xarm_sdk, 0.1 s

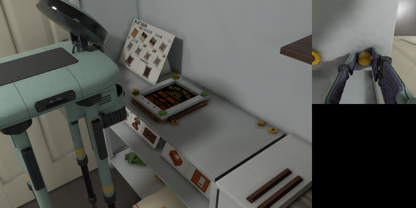R 472 640 24, -1 0 -100, -100 0 1, 32. Base. Camera -187 -972 848, 46 70 -55, 81 -58 -5
arm.set_servo_cartesian([471.5, 640.3, 24.3, 179.7, 0.2, -90.2])
arm.set_gripper_position(228)
base.move(0.0, 0.0, 0.0)

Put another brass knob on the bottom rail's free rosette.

arm.set_servo_cartesian([471.6, 640.3, 23.9, 179.7, 0.2, -90.2])
arm.set_gripper_position(143)
